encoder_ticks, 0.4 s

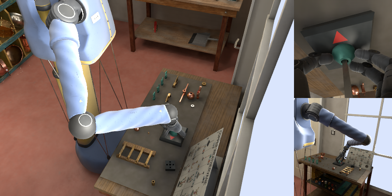R joints 54 54 -79 99 -58 -7 -33, 682 -250 49, 4 39 -92, -93 34 10, 40, tips 0 -32 159, 15 34 161, -15 26 158. Torso joints 902. Base. Camera 887 -1278 1413, -24 65 -72, 95 32 -3
2659,2659,1153,3179,1389,1966,1674,40,0,-32,159,15,34,161,-15,26,158,902,0,0,2048

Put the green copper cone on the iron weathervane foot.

2658,2658,1152,3178,1390,1966,1673,50,0,-39,161,15,38,169,-15,33,161,902,0,0,2048
